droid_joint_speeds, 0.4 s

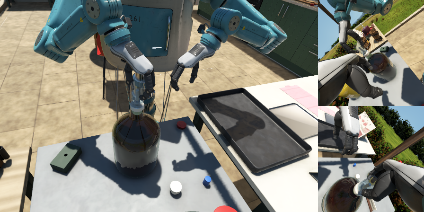R joints 54 15 -43 109 47 -93 9, 459 -14 350, 0 -2 -100, 61 80 -2, 31, tips 15 21 124, 22 68 125, 3 68 125. L joints 47 54 -48 135 64 -72 12, 364 137 322, 0 -1 -100, -55 83 -1, 60, tips 15 -9 125, 22 -84 125, 4 -85 126. Torso joints 368. Base. Camera 886 0 671, -75 9 -66, 4 100 9

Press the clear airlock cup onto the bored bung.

[0.00, 0.00, 0.00, 0.00, 0.00, 0.00, 0.00, 0.62, -0.006, -0.074, 0.021, 0.003, 0.049, 0.014, -0.002, 0.030, 0.009, -0.23, 0.00, -0.03, -0.34, -0.34, 0.26, 0.06, 0.50, 0.000, -0.011, -0.001, -0.001, 0.008, 0.000, 0.000, 0.008, -0.001, 0.000, 0.000, 0.000, 0.000]
